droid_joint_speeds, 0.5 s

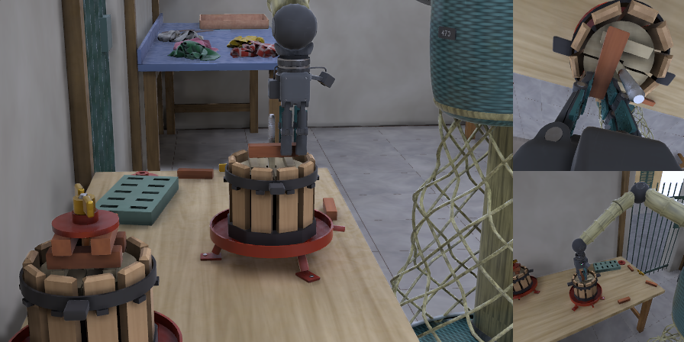R joints 116 3 51 94 -61 -54 94, 704 153 974, 0 0 -100, -38 -93 -1, 25. Torso joints 718. Base. Camera 1421 1436 1363, -42 -86 -29, -90 44 0

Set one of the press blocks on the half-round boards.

[-0.03, -0.02, -0.03, -0.01, -0.01, 0.04, 0.00, 1.00, 0.000, 0.000, 0.000, 0.000]
